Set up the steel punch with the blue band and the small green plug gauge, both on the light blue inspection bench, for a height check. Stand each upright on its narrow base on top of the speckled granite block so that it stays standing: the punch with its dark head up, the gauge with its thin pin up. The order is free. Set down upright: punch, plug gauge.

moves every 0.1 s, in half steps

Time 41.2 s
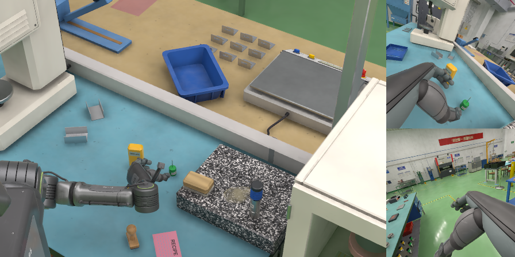C543 R529811312576564512526486404114t518487647i525624648m505625649r485625645l467623622e430824279 L468885615547559566581500442061t518484648i529405649m507404649r488452578l475454571e382862572

hold
L502504507t500499500i500501500m500501500
L509512513499500502500t500495500i500505500m500505500
L519524527497500503500t500492500m500508500
L530536540492500506500t500495500i500505500m500505500
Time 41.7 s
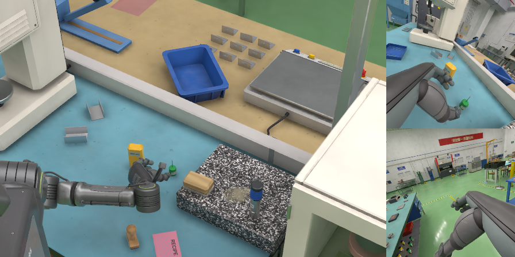C543 R529811312576564512526486404114t518487647i525624648m505625649r485625645l467623622e430824279 L469887617547559566581500442053t518480648i529409649m507409649r488452578l475454571e384862572

L538550555489500507500t500496500i500505500m500505500
L544558563487500509500t500496500i500505500
L540558560t500500499i499500500m501500500
L534550554493500504500t500493499i499503500m500504499r500500499l500499499
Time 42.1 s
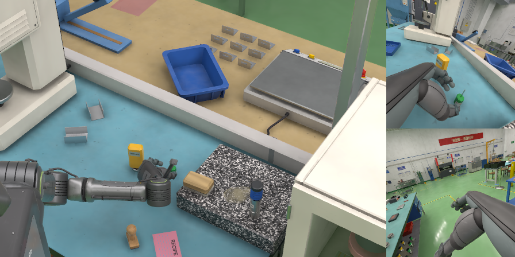C543 R529811312576564512526486404114t518487647i525624648m505625649r485625645l467623622e430824279 L476896626544565562581500442044t518475648i528414649m507414649r488452578l475454571e391861575

L523538540t500499500i500501500m500501500r500500501l500499500
L515524527t500498500i500502500m500502500r499500500
L506514514t500501500m500499500r500500501l500500501
Lt500501500
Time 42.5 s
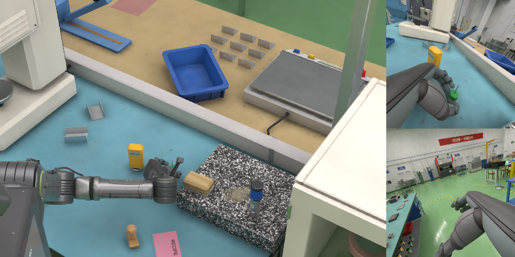C543 R529811312576564512526486404114t518487647i525624648m505625649r485625645l467623622e430824279 L479901631544566561581500442039t518473648i528415649m507415649r488452578l475453571e395861575

Lm500499500
Li500499500
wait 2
Lt500498500i500503500m500503500
Lt500496500i500504500m500504500
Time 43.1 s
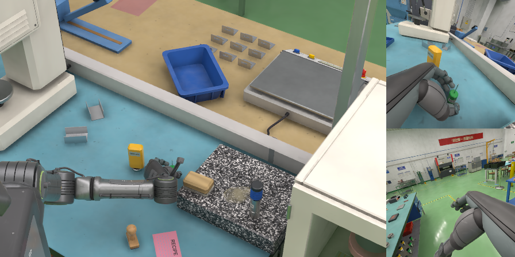C543 R529811312576564512526486404114t518487647i525624648m505625649r485625645l467623622e430824279 L480902631544566561581500442038t518473648i528416649m507416649r489452579l474453571e395861575

Li500504500m500504500
Lt500497500i500505500m500504500
Lt500497500i500504500m500504500
Li500505500m500504500
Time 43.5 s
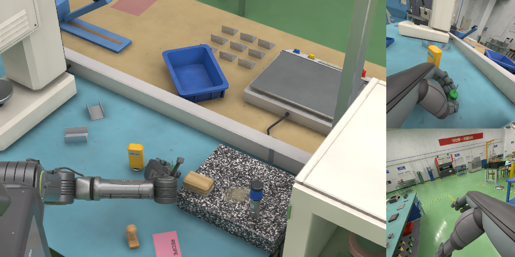C543 R529811312576564512526486404114t518487647i525624648m505625649r485625645l467623622e430824279 L480901631544566561581500442029t518468648i528422649m507422649r489452579l474453571e395861575

Lt500497500i500505500m500504500
Lt500497500i500505500m500504500
Lt500497500i500505500m500504500
Lt499500500i500502500m500504500
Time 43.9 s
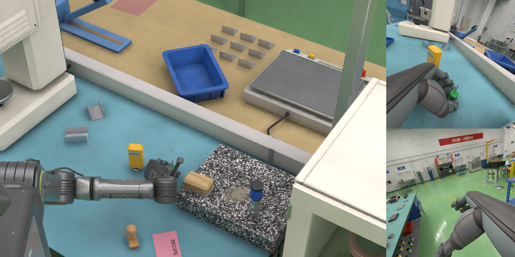C543 R529811312576564512526486404114t518487647i525624648m505625649r485625645l467623622e430824279 L480901631544566561581500442022t518466648i528427650m507426649r489452579l474453571e395861575

Lt500502500i500500499m500504500
Lt500499500i500502499m500499500
Lt500494499i500503499m500500499r500500499l500500499
Lt500491498i500504499m500501499r500500496l501500497
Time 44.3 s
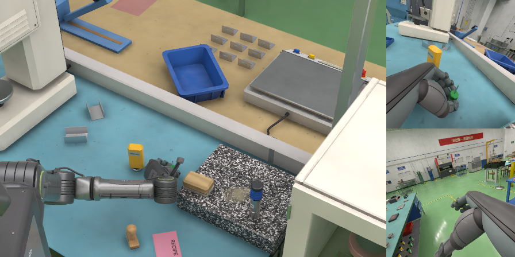C543 R529811312576564512526486404114t518487647i525624648m505625649r485625645l467623622e430824279 L480901631544566561581500442021t518466648i528428649m507427648r489452578l474453570e395861575

L498494499m500503499
L498486499t501494499r500500496l501499497
L500468500i499504499r500500497l501500497
L504448501r500500497l500500497
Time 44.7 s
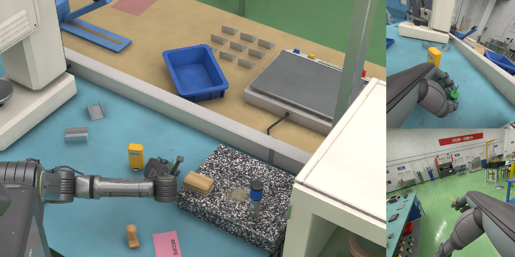C543 R529811312576564512526486404114t518487647i525624648m505625649r485625645l467623622e430824279 L480899631544566561581500442020t518466648i529428649m507428648r489452573l475453566e395860576

L516436501r500500497l500500497
L531430501r499499497
L539440501r499499497l500499498
L537454503
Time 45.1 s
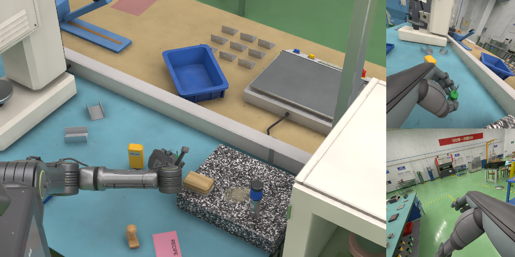C543 R529811312576564512526486404114t518487647i525624648m505625649r485625645l467623622e430824279 L484889631544566561581500442020t518466648i528428649m507428648r488451570l474452563e398856580

L527470502
Lr500498499l500499499
hold
hold
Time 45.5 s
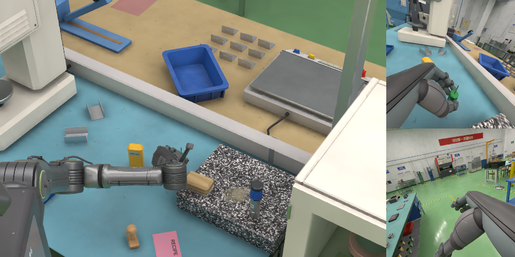C543 R529810312576564512526486404114t518487647i525624648m505625649r485625645l467623622e430824279 L487887632544566561581500442020t518466648i528428649m507428648r488450568l474451562e402855581

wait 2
L502488499500502500500
L506474500500506500500
L516454503500518500500
L526442504500528500500
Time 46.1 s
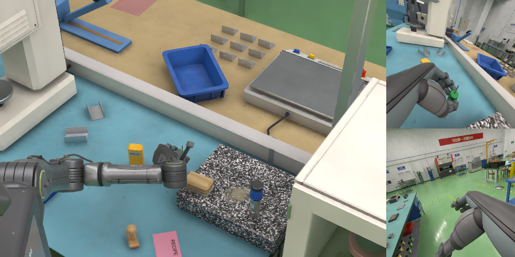C543 R529811312576564512526486404114t518487647i525624648m505625649r485625645l467623622e430824279 L488884632545566560579500439020t518466648i528428649m507428648r488450568l474451562e402853582

L540440506500538500500
L553444505500544500500
L565456507500548500500
L573466507500548500500
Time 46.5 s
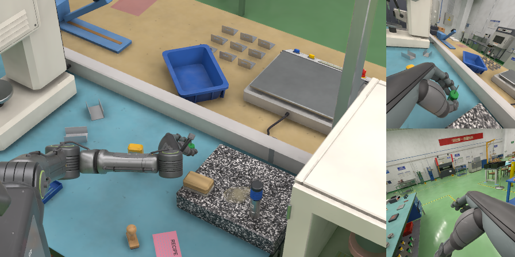C543 R529810312576564512526486404114t518487647i525624648m505625649r485625645l467623622e430824279 L497875632557566548564500423020t518466648i528428649m507428648r488450568l474451562e399846589

L579478507500548500500
L581488508501548498500
L581496508501550498500
L583504508501548498500
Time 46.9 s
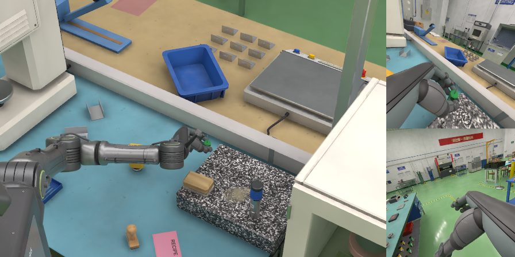C543 R529811312576564512526486404114t518487647i525624648m505625649r485625645l467623622e430824279 L510873633568566532542500409020t518466648i528428649m507428648r488450568l474451562e400841592

L583518508500540500500
L582532506500528500500
L564546503500516500500
L539550501501508498500
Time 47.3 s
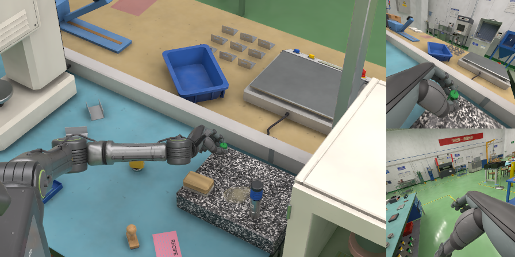C543 R529810312576564511526486404114t518487647i525624648m505625649r485625645l467623622e430824279 L523877634572567519525500403020t518466648i528428649m507428648r488450568l474451562e406843590

L517546499
L504534499
hold
hold
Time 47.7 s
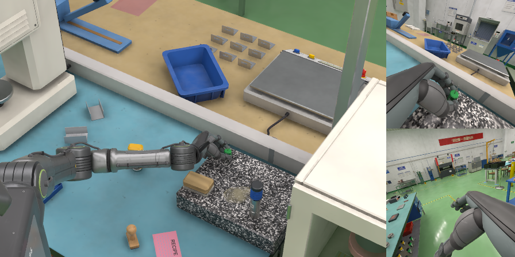C543 R529810312576564512526486404114t518487647i525624648m505625649r485625645l467623622e430824279 L526883634573566518524500403020t518466648i528428649m507428648r488450568l474451562e408847587

hold
hold
hold
hold
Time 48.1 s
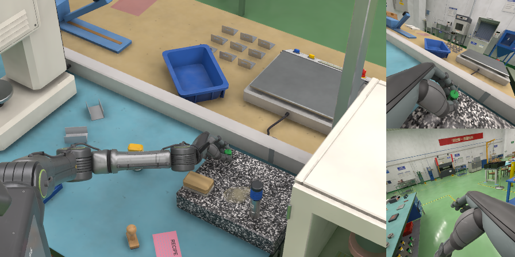C543 R529811312576564512526486404114t518487647i525624648m505625649r485625645l467623622e430824279 L526884634573566518524500403020t518466648i528428649m507428648r488450568l474451562e408847587

L496500499t501495499m500501500
L496504499t501498500i500501500
Lt500501500i500499500m500499500
L498502499
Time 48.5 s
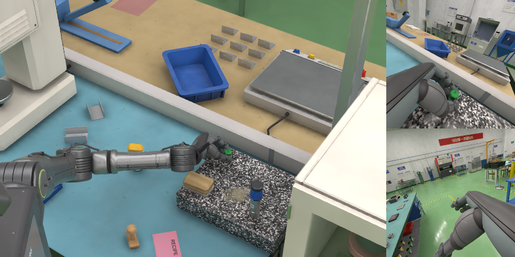C543 R529810312576564512526486404114t518487647i525624648m505625649r485625645l467623622e430824279 L526884634573566518524500403022t519467648i529427649m507427649r488450568l474451562e408848586

Lt499501500i500499500m500499500
Lt500501500i500499500m500498500
Lt500503500i500497500m500497500
L496496499t500506500i500492500m500492500r500501502l500501502
L490490497t500509500i500489500m500489500r500503504
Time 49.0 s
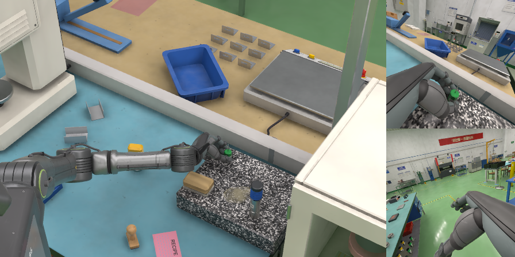C543 R529811312576564512526486404114t518487647i525624648m505625649r485625645l467623622e430824279 L526885634573566518524500403030t518470648i529423649m507423649r488450569l474451562e408848586

L481482494t500510500i500488500m500487500r500503505l501503504
L467470492t500510500i500488500m500488500r500503504l501502504
L451456489t500509500i500490500m500490500r500500502l501502504
L433438486t500505500r500500503l501500502
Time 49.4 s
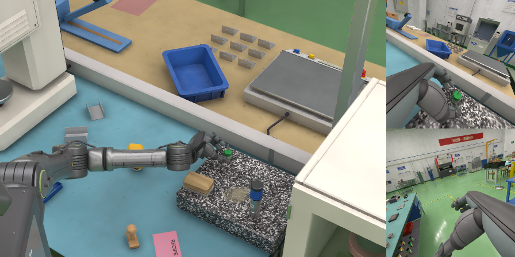C543 R529811312576564512526486404114t518487647i525624648m505625649r485625645l467623622e430824279 L522881633573566518524500403058t518483648i529407649m507407649r488454574l474454567e404845589

L420424480l501500502
L416422479r500500502l500500502
L421428478r500499502l500500502
L438444483t500499500
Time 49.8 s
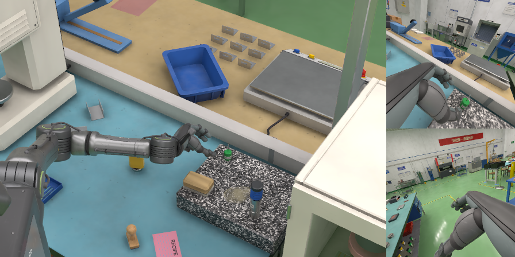C543 R529810312576564512526486404114t518487647i525624648m505625649r485625645l467623622e430824279 L510870630573566518524501403062t518485648i529405649m508404649r488453577l475454570e392832598

L455460489
L475476493
hold
hold
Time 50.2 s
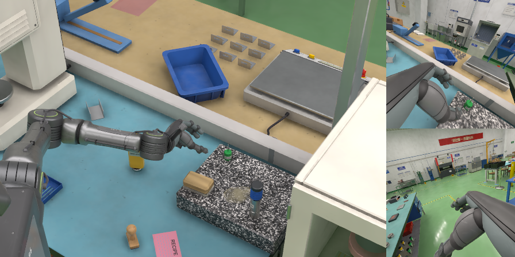C543 R529811312576564512526486404114t518487647i525624648m505625649r485625645l467623622e430824279 L504865628573566518524500403062t518484648i529405649m508404649r488452578l475454571e387824601

hold
hold
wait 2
L496496499
hold
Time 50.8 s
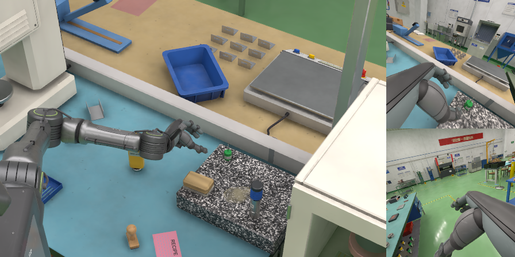C543 R529810312576564512526486404114t518487647i525624648m505625649r485625645l467623622e430824279 L504865628573566518524500403062t518484648i529405649m508404649r488452578l475454571e387824602

hold
hold
hold
hold
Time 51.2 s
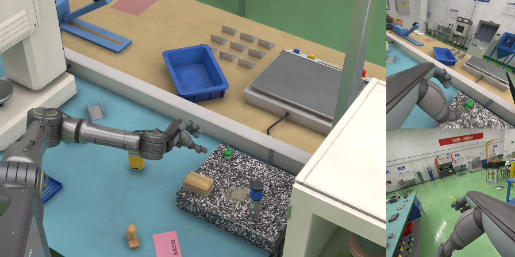C543 R529810312576564512526486404114t518487647i525624648m505625649r485625645l467623622e430824279 L504864628573566518524500403062t518484648i529405649m508404649r488452578l475454571e387824602

hold
hold
hold
hold
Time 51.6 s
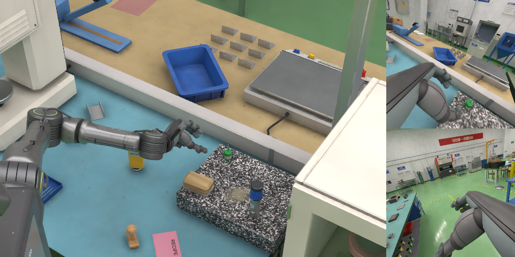C543 R529810312576564511526486404114t518487647i525624648m505625649r485625645l467623622e430824279 L504864628573566518524500403062t518484648i529405649m508404649r488452578l475454571e387824602

done
